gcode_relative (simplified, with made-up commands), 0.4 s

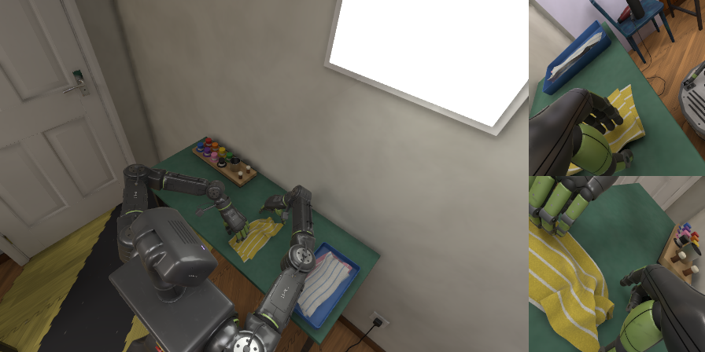R 553 109 37, 0 -1 -100, -23 97 -1, 72, tips 15 -12 123, 15 106 123, 6 44 74, -10 40 66, -22 39 60. L 372 161 34, 0 -2 -100, -1 100 -2, 36, tips 15 -21 124, 21 -72 125, 4 -72 125, -13 -73 122, -28 -75 109. Base. Camera -64 -327 1076, 54 43 -72, 66 -75 5

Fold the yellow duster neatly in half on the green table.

T1 G91 G1 X-0.7 Y-0.3 Z14.3 A0.0 B0.0 C0.0 S71.7
T2 G91 G1 X-0.1 Y2.3 Z9.3 A0.0 B0.0 C0.0 S36.2
